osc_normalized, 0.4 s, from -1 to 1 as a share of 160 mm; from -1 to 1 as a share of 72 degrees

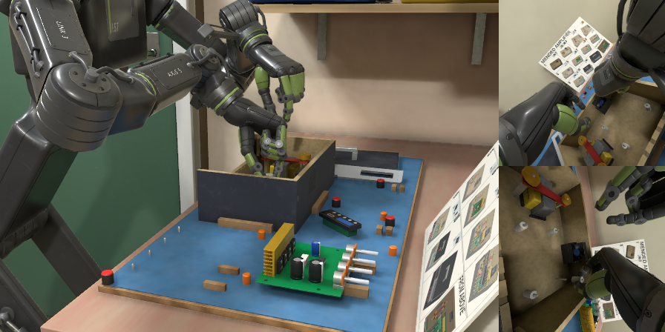R 417 -177 98, 21 -40 -89, 89 46 0, 1, tips 15 35 124, 16 57 125, 7 45 63, -10 43 56, -22 42 51. L 423 -62 181, 13 -11 -98, -75 63 -17, 8, tips 15 -31 124, 16 -64 125, 6 -44 74, -10 -40 66, -21 -39 60. Base. Camera 532 -1081 390, -16 94 -29, 99 16 -1

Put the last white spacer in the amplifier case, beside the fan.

[0.000, -0.002, -0.060, 0.000, 0.000, 0.000, 1.00, 0.000, 0.000, 0.000, 0.000, 0.000, 0.000, 0.000, 0.000, 0.000, 0.000, 0.000, 0.000, 0.000, 0.000, 0.000, 0.000, 0.000, 0.000, 0.000, 0.000, 0.000, 0.84, 0.000, 0.000, 0.000, 0.000, 0.000, 0.000, 0.000, 0.000, 0.000, 0.000, 0.000, 0.000, 0.000, 0.000, 0.000, 0.000, 0.000, 0.000]
